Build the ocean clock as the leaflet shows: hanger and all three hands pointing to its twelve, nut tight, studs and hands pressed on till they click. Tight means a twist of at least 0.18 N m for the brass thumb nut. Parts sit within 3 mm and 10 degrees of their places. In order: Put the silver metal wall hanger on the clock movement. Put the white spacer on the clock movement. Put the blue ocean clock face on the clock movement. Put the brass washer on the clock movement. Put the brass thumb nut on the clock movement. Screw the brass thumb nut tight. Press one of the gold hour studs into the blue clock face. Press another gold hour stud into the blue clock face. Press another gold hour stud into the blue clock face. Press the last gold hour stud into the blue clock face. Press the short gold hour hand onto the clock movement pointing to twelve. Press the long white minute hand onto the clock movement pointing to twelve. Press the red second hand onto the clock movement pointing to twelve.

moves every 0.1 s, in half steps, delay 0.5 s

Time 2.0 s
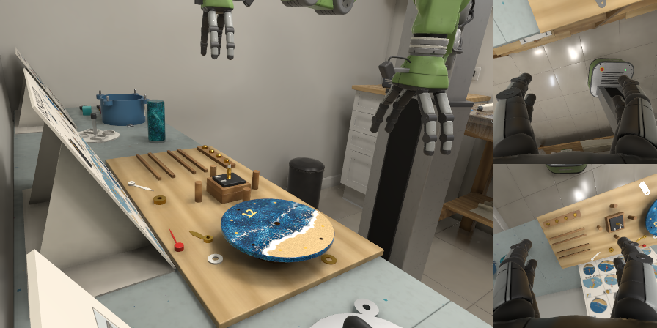C520 R480509467500600500528500404126t518426647i518574647m482574647r482426647e536463518 L578540405500600500473500596126t518574647i518426647m482426647r482574647e617499469

R502498504 L502498502
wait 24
B502501502
B509503510
B520507521
B530512532
B538516541
B543518547
B546519550
Le500516498 B545519550
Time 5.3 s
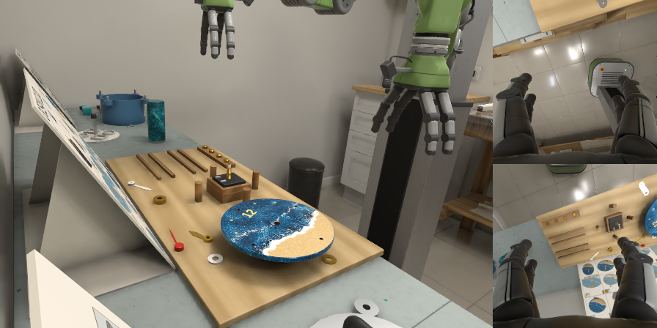C520 R480508463500600500530500404126t518426647i518574647m482574647r482426647e533463512 L579539404500600500471500596126t518574647i518426647m482426647r482574647e615499466

B542517546
B536515540
B529512532
B519507521
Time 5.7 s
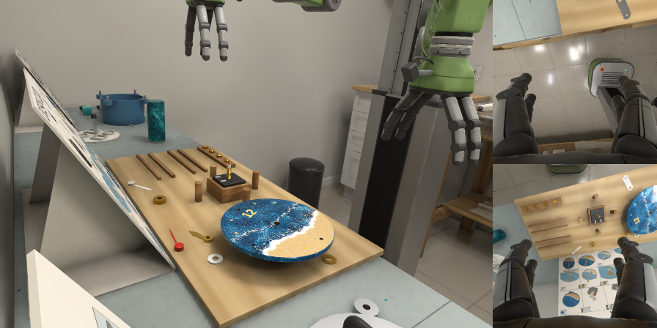C520 R474509428500600500543500410126t518426647i518574647m482574647r482426647e521463487 L580540383500600500457500590126t518574647i518426647m482426647r482574647e609499452

B508503509
hold
hold
hold
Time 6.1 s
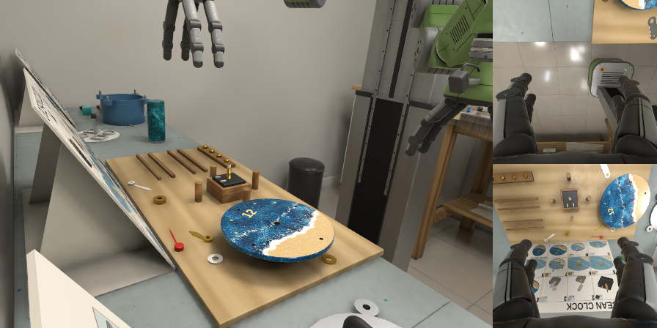C520 R474509398500600501554500416126t518426647i518574647m482574647r482426647e514463463 L586540367500600500446500584126t518574647i518426647m482426647r482574647e605500440

hold
hold
hold
hold
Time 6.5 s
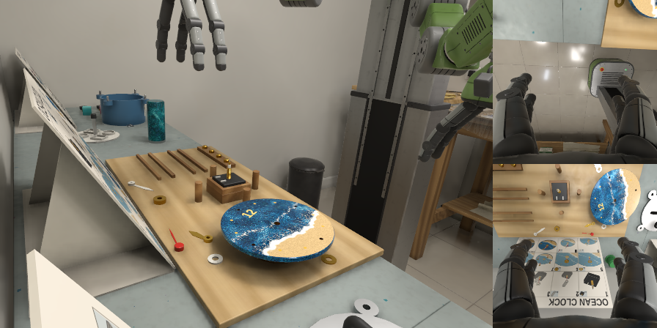C520 R475509395500600500555500417126t518426647i518574647m482574647r482426647e513464460 L587540366500600500445500583126t518574647i518426647m482426647r482574647e605500438

hold
hold
R507506526t500505500i500495500m500495500r500505500 L478496507500502500500t500495500i500505500m500505500r500495500
R509518549t500510500i500490500m500490500r500510500 L452498507500506500500t500489500i500511500m500511500r500489500
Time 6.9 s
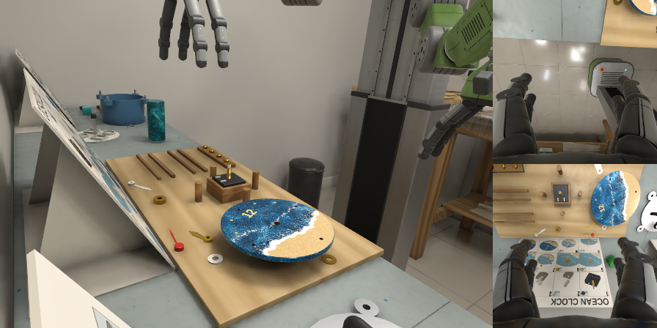C520 R475509395500600500555500417126t518426647i518574647m482574647r482426647e513463460 L587540366500600500445500583126t518574647i518426647m482426647r482574647e605500437

R512530569t500511500i500489500m500489500r500511500 L427498508500508500500t500488500i500512500m500512500r500488500
R514536583t500510500i500489500m500489500r500511500 L411498509500508500500t500490500i500511500m500511500r500489500
R515540589t500507500i500489500m500489500r500511500 L407496511500510500500t500493500i500511500m500511500r500489500
R517538591t500506500i500489500m500489500r500511500 L405494513498510502500t500495500i500511500m500511500r500489500
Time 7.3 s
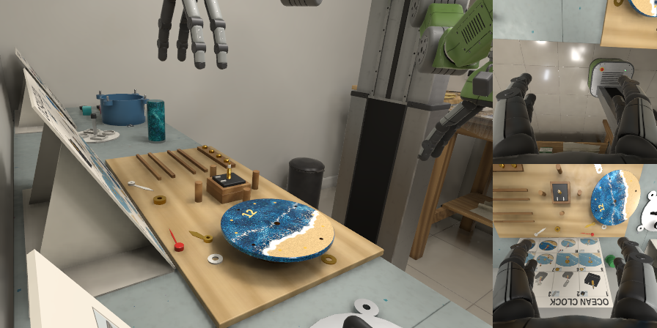C520 R475509395500600500555500417126t518426647i518574647m482574647r482426647e513465462 L586540366500600500445500583126t518574647i518426647m482426647r482574647e604500437

R517538591t500505500i500489500m500489500r500511500 L405494513498510502500t500495500i500511500m500511500r500489500
R517538591t500506499i500489499m500489499r500511499 L407496513500510502500t500494499i500511498m500511498r500489498
R517540589t500507500i500489495m500489495r500511495 L405496511500510502500t500493500i500511494m500511494r500489494
R517540587t500508500i500488490m500488490r500512490 L405496509500510502500t500492500i500512489m500512489r500488489
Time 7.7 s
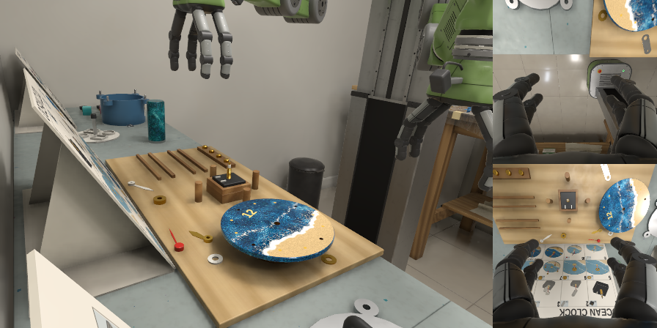C520 R478516410500600499555500417104t518440647i518560647m482560647r482440647e518479475 L569540367501600501450500587103t518560647i518440647m482440647r482560647e600498433

R515540589t500509498i500487485m500487485r500513485 L405496511500510504500t500491498i500513486m500513486r500487486
R515540589t500509494i500489488m500489488r500511488 L407496511498510504500t500491494i500511489m500511489r500489489
R517538587t500509491i500490493m500490493r500510493 L407496511498510502500t500491491i500510494m500510494r500490494
R516536583t500509489i500490498m500490498r500510498 L405496511500510502500t500491488i500509498m500509498r500491498
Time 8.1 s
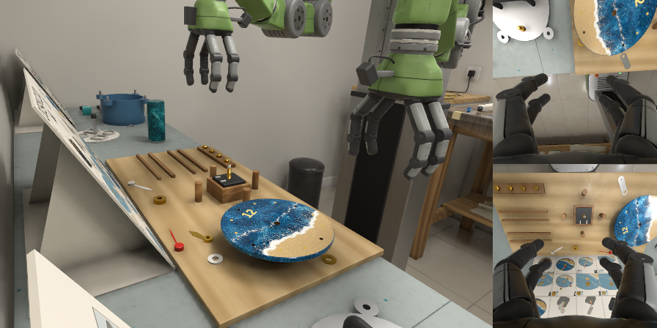C520 R481524429500600499555499417083t518447647i518546646m482546646r482454646e525489491 L549539369501600500457500590082t518552647i518454646m482454646r482546646e592496428

R512530567t500511490i500495500m500495500r500505500 L409496509500510502500t500489490i500505500m500505500r500495500
R509522549t500510493i500495500m500495500r500505500 L415496509498508502500t500491493i500504500m500504500r500496500
R507512526t500508496i500498500m500498500r500502500 L430496506498506504500t500492497e451492485
R503504510t500507499e502500502 L450496505500506504500t500492499i500502500m500502500r500498500e465496488
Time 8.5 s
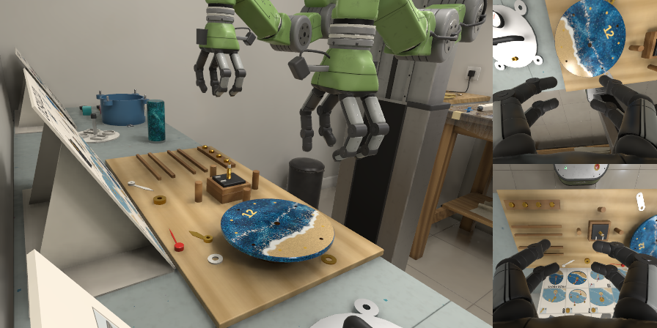C520 R484532448500600499555499417055t518459643i518530631m482530631r482470631e533497506 L528539371501600500464500593055t518541643i518470631m482470631r482530631e581493422

Rt500500499i500497499m500497499r500503499 L476498503500504502500t500500499i500504499m500504499r500496499
Rt500501499i500492497m500492497r500508497 Lt500498498i500509496m500509496r500491496
Rt500501500i500499500m500499500r500501500 Lt500499500i500501500m500501500r500499500
Rt500505499i500496499m500496499r500504499 Lt500495499i500504499m500504499r500496499
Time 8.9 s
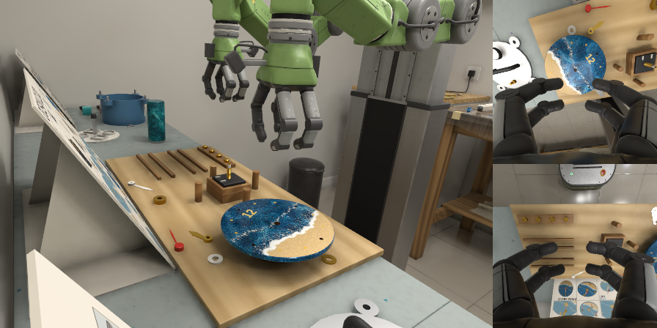C520 R487538461500600499555500417033t518473631i518522631m482522631r482478631e538501513 L507538373501600500470501595034t518527631i518477631m482477631r482523631e568489418

Rt500503501i500504502m500504502r500496502 L500498502t500498501i500495502m500495502r500505502
hold
Ri500504501m500504501r500496501 Lt500500501
L502498500
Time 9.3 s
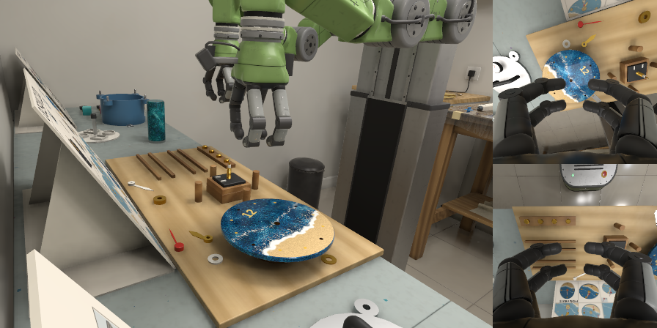C520 R487538461500600500555500417026t518475630i518517629m482517629r482483629e538501514 L503538373500600500472500596025t518524630i518483628m482483628r482517628e566488417

hold
hold
hold
hold
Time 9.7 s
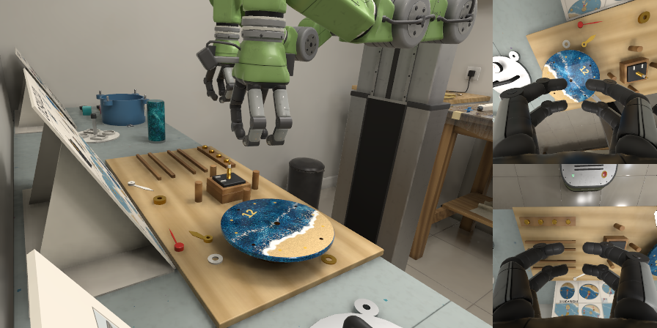C520 R487539461500600500555500417026t518478631i518520631m482520631r482480631e538501513 L503538373500600500472500596026t518522630i518479630m482479630r482521630e566488417

hold
hold
hold
hold
hold
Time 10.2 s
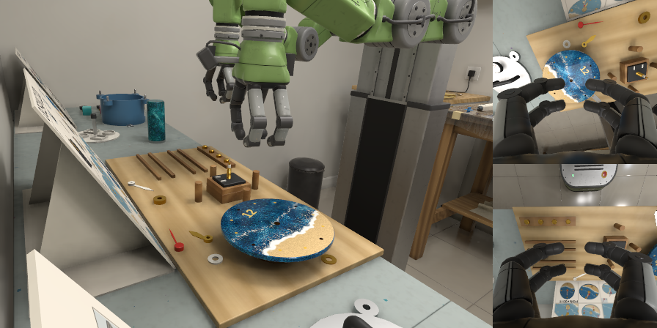C520 R487538461500600500555500417027t518478631i518521631m482521631r482479631e538501514 L503538373500600500472500596027t518521631i518479630m482479630r482521630e566488417

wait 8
R502498502 L504498502
hold
hold
L502498502
hold
R502500502
R502510502e500512500 L502508502e498510498
R502526502e500528500 L502526502e498526498
R502540502e498542500 L502540502e498540498
R502546500e498548500 L500546502e498546498
R502546500e498548500 L500546500e498546498
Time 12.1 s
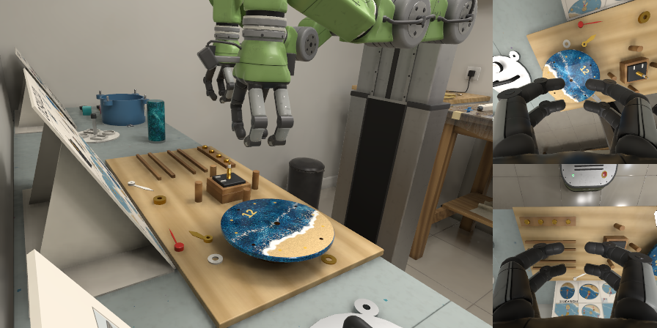C520 R487538461500600500555500417027t518478631i518521631m482521631r482479631e538501514 L503538373500600500472500596027t518521631i518479630m482479630r482521630e566488417

R500538502e498542500 L502540500e498542498
R502526502e498530498 L502526502e498532498
hold
L502498502
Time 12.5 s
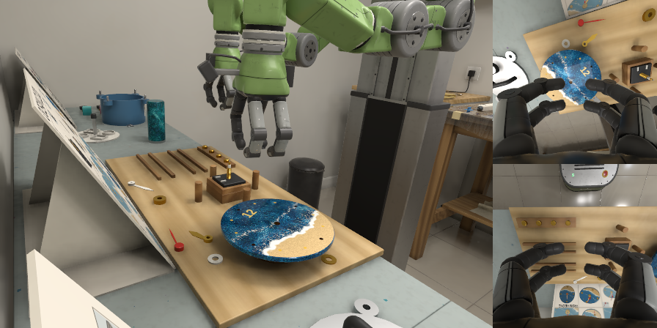C520 R487547461500600500555500417027t518478631i518521631m482521631r482479631e538509514 L503546373500600500472500596027t518521631i518479630m482479630r482521630e566496417

hold
hold
hold
B500498500
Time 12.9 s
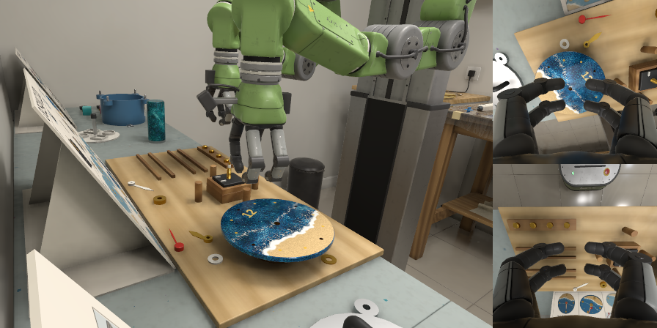C520 R487553461500600500555500417027t518478631i518521631m482521631r482479631e538516514 L503553373500600500472500596027t518521631i518479630m482479630r482521630e566503417

B500489500
B500475500
B499466500
B499467500
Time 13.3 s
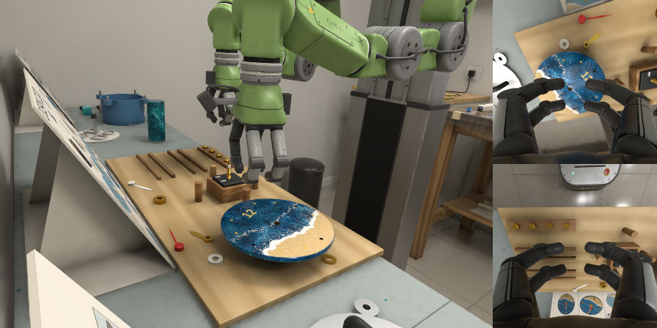C520 R487553461500600500555500417027t518478631i518521631m482521631r482479631e538516514 L503552373500600500472500596027t518521631i518479630m482479630r482521630e566503417

B499477500
hold
hold
hold
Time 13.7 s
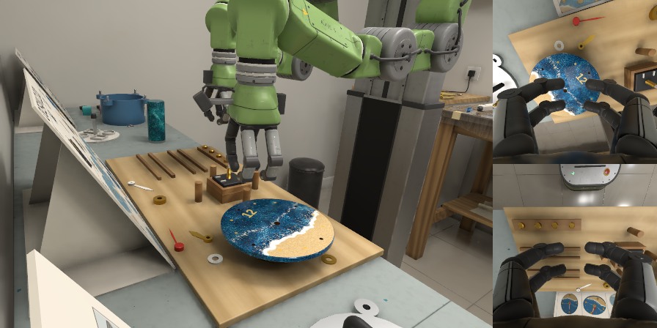C520 R483553468500600501555501417027t518478631i518521631m482521631r482479631e533516521 L499553380500600500472500596027t518521631i518479630m482479630r482521630e561503425

hold
hold
hold
hold
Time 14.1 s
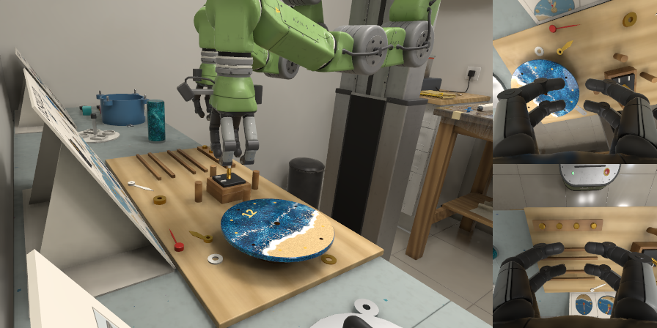C520 R479553474500600500555500417027t518478631i518521631m482521631r482479631e530515526 L495552386500600500472500596027t518521631i518479630m482479630r482521630e558503430

hold
hold
hold
L525500511500490500500t500498500i500501500m500501500r500499500
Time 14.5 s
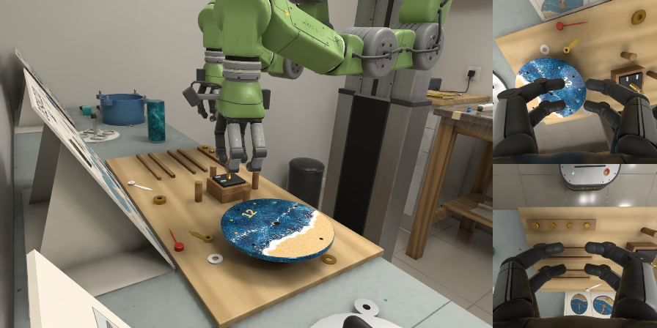C520 R479553473500600500555500417027t518478631i518521631m482521631r482479631e530516526 L496553385500600500472500596027t518521631i518479630m482479630r482521630e558503430

L551498527500478500500t500495499i500504499m500504499r500496499
L576498540500466500500t500498500i500502500m500502500r500498500
L590500547500458500500t500498499i500502499m500502499r500498499
L594514547502454498500t500502501i500500501m500500501r500500501
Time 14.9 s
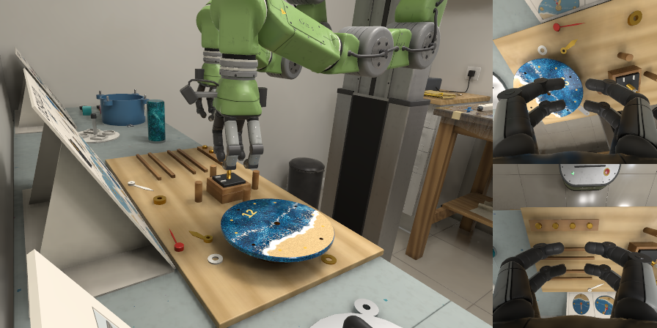C520 R479553474500600500555500417027t518478631i518521631m482521631r482479631e530516526 L495553386500600500472500596027t518521631i518479630m482479630r482521630e558503430

L590532543502454498500e574522548
L572560534502454498500e564534544
L555584527502454498500
L543588522502456498500
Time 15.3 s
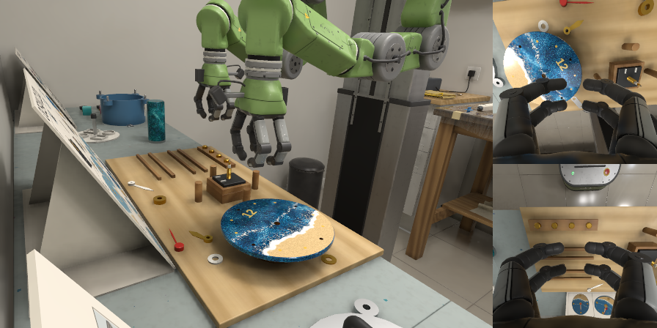C520 R479553474500600500555500417027t518478631i518521631m482521631r482479631e530515526 L512553394499600499447500584021t518518630i518481630m482481630r482519630e572506438

L537580520500462498500
L529562516500474500500
L519540511500486500500
L510520507
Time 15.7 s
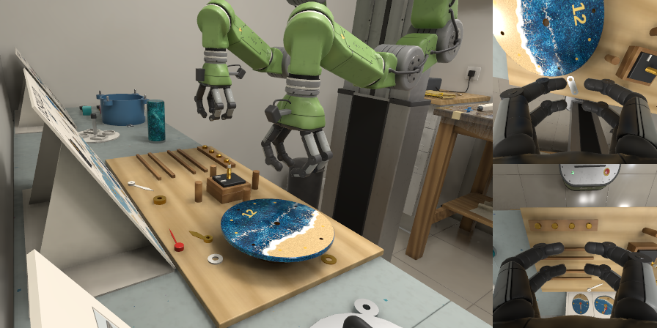C520 R479553474500600500555500417027t518478631i518521631m482521631r482479631e530516526 L527567401500600500421500561023t518520631i518481631m482481631r482519631e586512448

hold
hold
hold
L502498500
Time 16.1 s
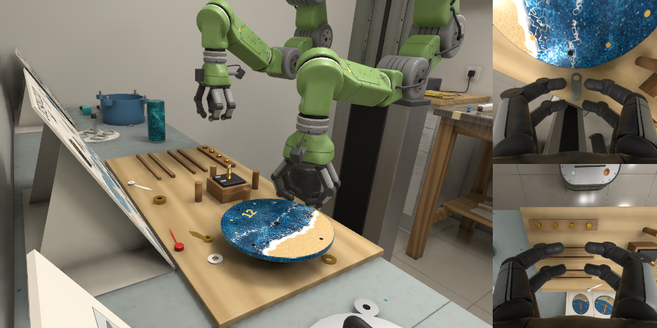C520 R479553474500600500555500417027t518478631i518521631m482521631r482479631e530516526 L532579404500600501412500547023t518520631i518481631m482481631r482519631e591517452

hold
hold
hold
hold
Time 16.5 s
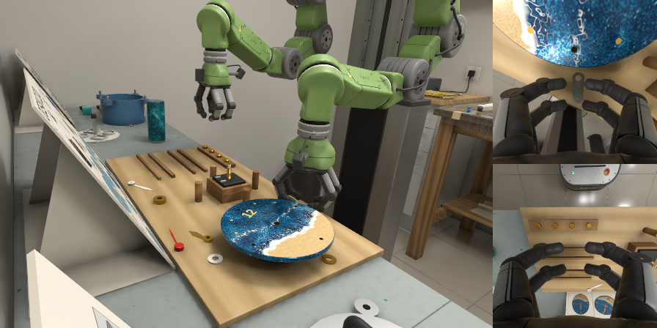C520 R479553474500600500555500417027t518478631i518521631m482521631r482479631e530516526 L532579404500600500412500547023t518520631i518481631m482481631r482519631e592517452

hold
hold
L500500502
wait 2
L500498502
hold
L502500502
L502510508498498502500
L499520514
L499522512500498500500
L500518508
L500510504
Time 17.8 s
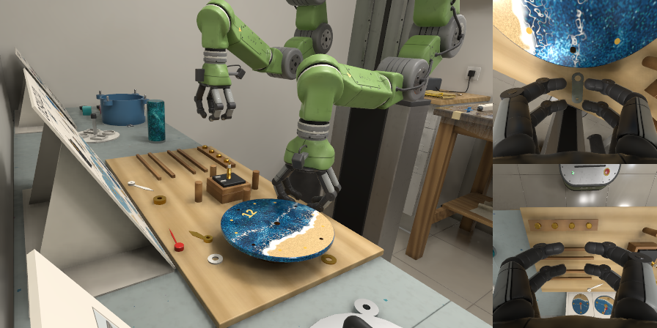C520 R479553474500600500555500417027t518478631i518521631m482521631r482479631e530516526 L532580404500600500412500547023t518520631i518481631m482481631r482519631e592517452

hold
hold
hold
hold
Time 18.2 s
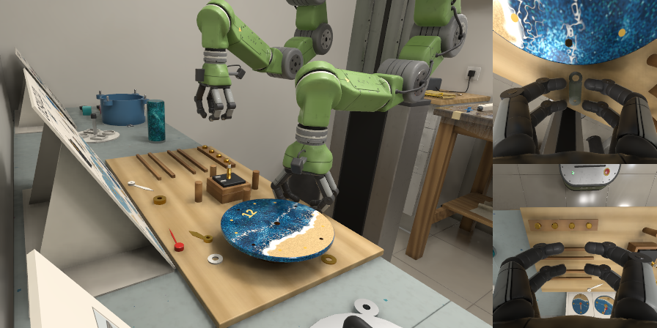C520 R479553474500600500555500417027t518478631i518521631m482521631r482479631e530516526 L531584406500600500411500545023t518520631i518481631m482481631r482519631e592518453

L502502500m500499500
hold
Lt500499500
L502504502i500499500
Lr500501500
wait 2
L502502500
L502500500t500497500i500502500m500502500r500498500
Lt500495500i500505500m500505500r500495500
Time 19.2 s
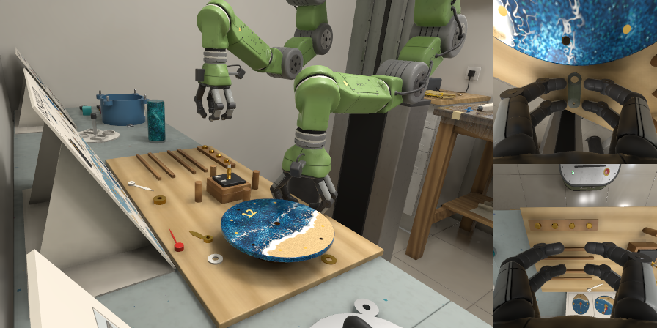C520 R479553474500600500555500417027t518478631i518521631m482521631r482479631e530516526 L531584406500600500411500546022t518519631i518481630m482480630r482519630e592519453

L500500500
Lt500497500i500505500m500505500r500495500
Lt500502500i500500501m500505500r500495500
Li500501499m500501499r500499499
Lt500499498i500504497m500504497r500496497
Lt500497498i500505497m500505497r500495497
hold
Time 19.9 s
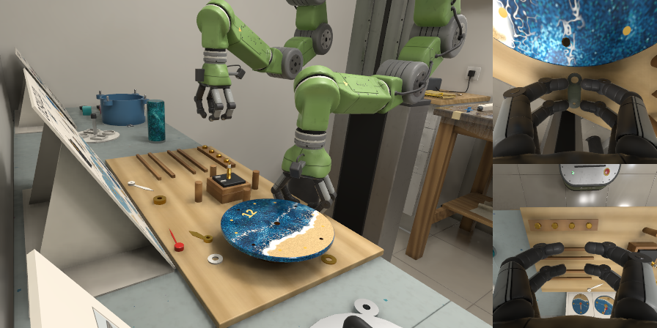C520 R479553474500600500555500417027t518478631i518521631m482521631r482479631e530516526 L531584406500600500411500546015t518515631i518484631m482484631r482515631e592519453

hold
hold
hold
L502496500
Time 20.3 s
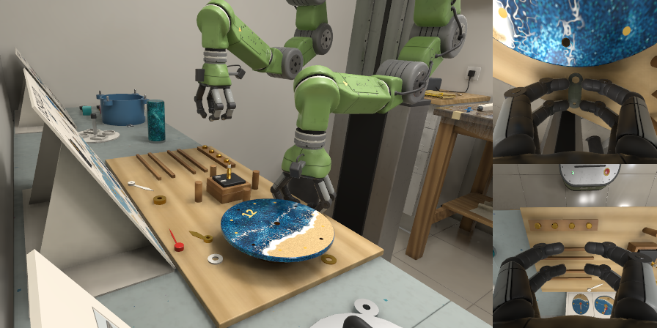C520 R479553474500600500555500417027t518478631i518521631m482521631r482479631e530516526 L531585406500600500411500546015t518516630i518485630m482484630r482515630e592519453

L502490502
L502484502
L500478502
L496468502500504500500
L492460504500514500500
L486460505500536500500
L484466505500558500500
L484470505500570500500
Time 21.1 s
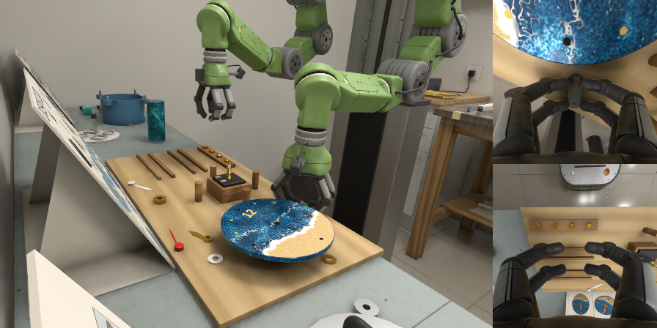C520 R479553474500600500555500417027t518478631i518521631m482521631r482479631e530516526 L531582406500600500411500546015t518516630i518485630m482485630r482515630e592518453

L482472507500572500500
L480472507500570500500
L478472507500570500500
L478474507500570500500
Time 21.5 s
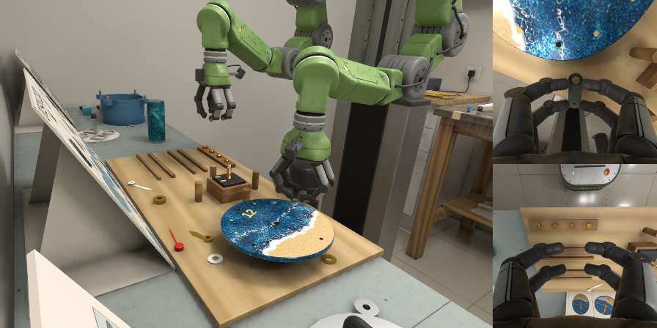C520 R479553474500600500555500417027t518478631i518521631m482521631r482479631e530516526 L529574407500600500422500562015t518516630i518485630m482485630r482515630e591515452

L477476509500570500500
L476476507500570500500
L475478509502570500500
L473480509500570500500
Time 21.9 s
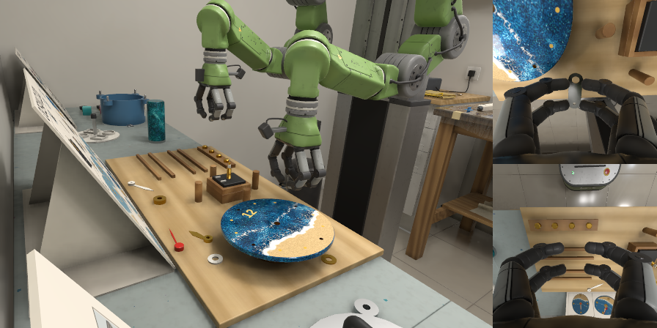C520 R479553474500600500555500417027t518478631i518521631m482521631r482479631e530516526 L524568408500600500465500594015t518516630i518485630m482485630r482515630e588515451

L473482509500570500500
L471484510500570500500
L469488510500570500500
L469492510500570500500
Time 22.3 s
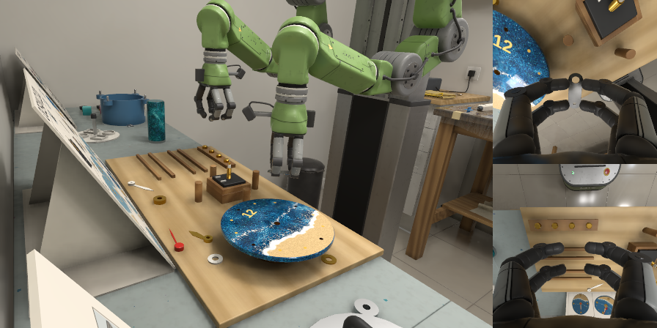C520 R479553474500600500555500417027t518478631i518521631m482521631r482479631e530516526 L519563409500600500518500598015t518516630i518485630m482485630r482515630e583514449

L469494510500570500500
L470496508500570500500
L467498510500570502500
L467500510500570502500
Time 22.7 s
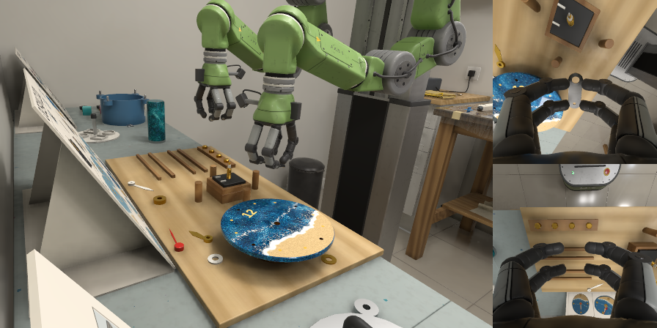C520 R479553474500600500555500417027t518478631i518521631m482521631r482479631e530516526 L512560411500600500566500575015t518516630i518485630m482485630r482515630e578513447

L469500510500570500500
L469500510500570500500
L469502510500572502500
L467502510500572502500
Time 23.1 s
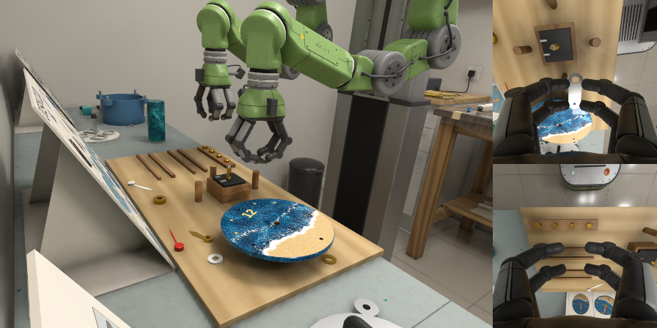C520 R479553474500600500555500417027t518478631i518521631m482521631r482479631e530516526 L505559413500600500595500531015t518516630i518485630m482485630r482515630e572514446

L467502510498570502500
L469504510498570500500
L469504510500568500500
L471502508500552502500
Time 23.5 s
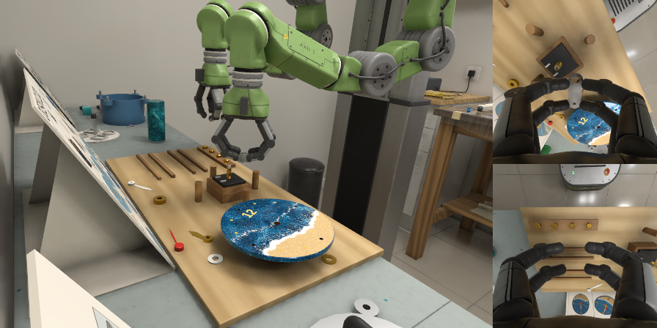C520 R479553474500600500555500417027t518478631i518521631m482521631r482479631e530516526 L498559415500600500597500477015t518516630i518485630m482485630r482515630e566515444

L475502509500534502500
L486502505500518502500
hold
hold
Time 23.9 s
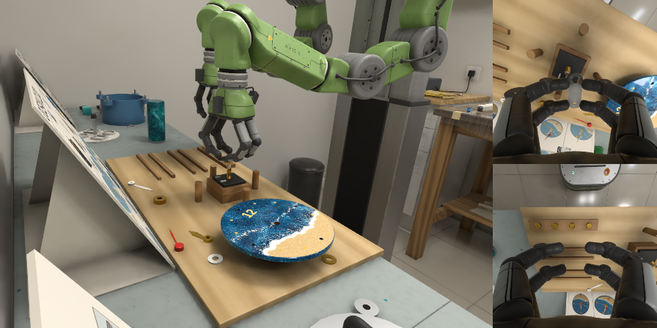C520 R479553474500600500555500417027t518478631i518521631m482521631r482479631e530516526 L489561417500600500567500426015t518516630i518485630m482485630r482515630e560516444

hold
L502498502
Le488526497
hold
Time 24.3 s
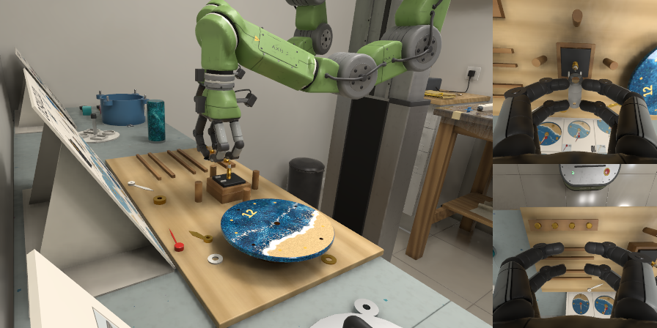C520 R479553474500600500555500417027t518478631i518521631m482521631r482479631e530516526 L485561418499600500554500416015t518516630i518485630m482485630r482515630e557516443

Le488526495
Le488526495
Le488526495
Le488526495
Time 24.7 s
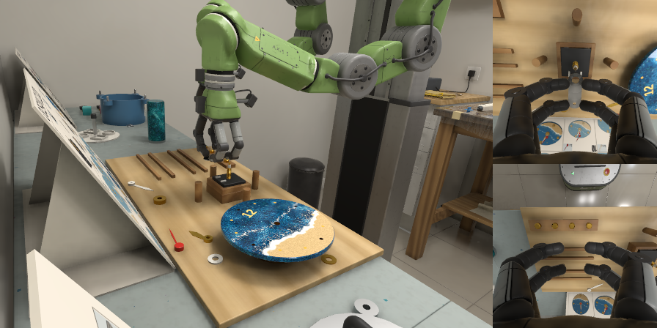C520 R479553474500600500555500417027t518478631i518521631m482521631r482479631e530516526 L486561418499600500554500416015t518516630i518485630m482485630r482515630e557516444

Le488526495
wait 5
L506500502500500498500
L510500505
L512502507
L512504509500498498500
L508510506
L504516502
L502518500
L502516500
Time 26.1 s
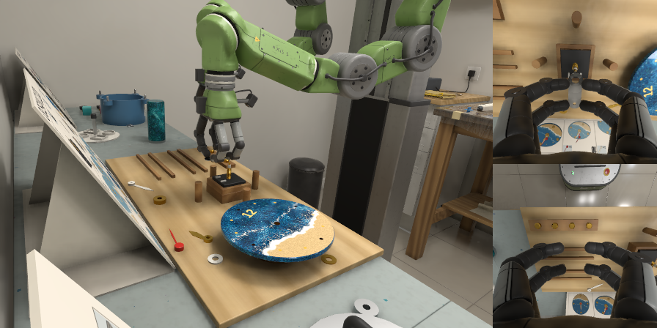C520 R479553474500600500555500417027t518478631i518521631m482521631r482479631e530516526 L487562419500600500554500416015t518516630i518485630m482485630r482515630e558516444

L502512500
L502510500
L502506500
L502504502
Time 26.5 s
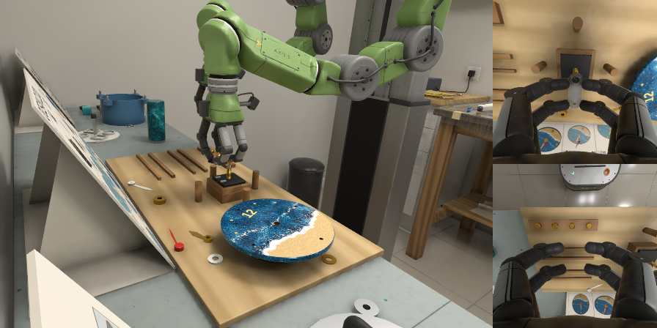C520 R479553474500600500555500417027t518478631i518521631m482521631r482479631e530516526 L488564420501600500555499417015t518516630i518485630m482485630r482515630e559518444

L502504502
L502506500
L502514500
L502524500
